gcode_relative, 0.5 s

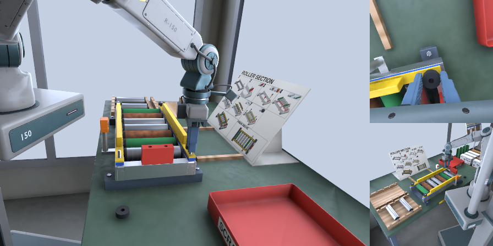R 579 12 104, 1 1 -100, 22 -98 -1, 29. Base. Camera 601 -544 367, -7 94 -34, 99 11 9

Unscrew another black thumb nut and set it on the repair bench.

G91 G1 X-2.4 Y-14.1 Z39.5 A-0.2 B-0.2 C-5.7 S21.7
